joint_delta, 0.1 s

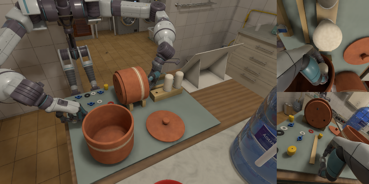R joints 85 37 -58 82 88 -69 -39, 804 -112 53, -1 2 -100, 29 96 1, 11, tips 24 35 133, 26 78 136, 9 55 81. L joints 111 66 -102 93 130 -49 134, 777 293 117, 49 -86 -17, 30 -2 95, 42, tips 21 -27 153, 29 -88 154, 6 -89 154. Torso joints 462. Base. Camera 1372 -52 656, -68 35 -64, 44 90 2

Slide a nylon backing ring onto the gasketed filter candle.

R498489513483526494572489t500503499i500496499m500500500 L499500500499501500499485t502471492i500519495m501511496 B500500500
